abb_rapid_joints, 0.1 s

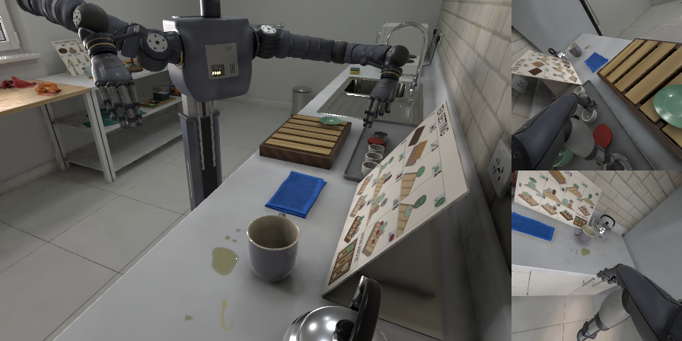R joints 34 123 -31 129 101 -45 26, 388 -411 1125, 0 0 -100, 100 0 0, 96, tips 15 -12 123, 21 106 124, 4 106 125, -13 107 122, -28 104 102. L joints 66 68 -61 86 112 -75 -54, 525 352 1002, -3 -2 -100, -38 93 0, 89, tips 15 4 125, 23 -99 126, 7 -99 125, -10 -40 66, -21 -39 59. Torso joints 716. Base. Camera 1137 -576 1364, -71 51 -48, 58 82 0
T_ROB_R: MoveAbsJ [34.2,123.2,-30.7,129.1,100.6,-44.9,26.2], vmax, fine, tool0;
T_ROB_R: g_MoveTo 96.0;
T_ROB_R: Set_thumb [14.9,-12.0,123.1];
T_ROB_R: Set_index [21.1,105.6,124.2];
T_ROB_R: Set_middle [3.9,106.3,125.3];
T_ROB_R: Set_ring [-12.5,106.7,121.6];
T_ROB_R: Set_little [-28.2,104.4,102.2];
T_ROB_L: MoveAbsJ [66.0,67.6,-61.1,86.3,111.6,-74.6,-54.0], vmax, fine, tool0;
T_ROB_L: g_MoveTo 88.6;
T_ROB_L: Set_thumb [14.9,4.3,124.9];
T_ROB_L: Set_index [23.5,-99.5,125.8];
T_ROB_L: Set_middle [6.7,-99.1,125.3];
T_ROB_L: Set_ring [-10.2,-40.2,65.7];
T_ROB_L: Set_little [-21.0,-38.9,59.3];
Set_torso [715.6];
Set_base [0.0,0.0,0.0];

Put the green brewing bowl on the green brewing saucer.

T_ROB_R: MoveAbsJ [34.2,123.2,-30.6,129.1,100.6,-44.9,26.1], vmax, fine, tool0;
T_ROB_L: MoveAbsJ [70.6,60.0,-62.9,73.5,106.6,-72.6,-50.0], vmax, fine, tool0;
T_ROB_L: g_MoveTo 90.5;
T_ROB_L: Set_thumb [15.0,5.1,124.6];
T_ROB_L: Set_index [23.5,-100.6,125.4];
T_ROB_L: Set_middle [6.7,-98.7,125.3];
T_ROB_L: Set_ring [-10.3,-40.5,65.4];
T_ROB_L: Set_little [-20.6,-38.9,59.4];
Set_base [0.2,0.0,0.0];
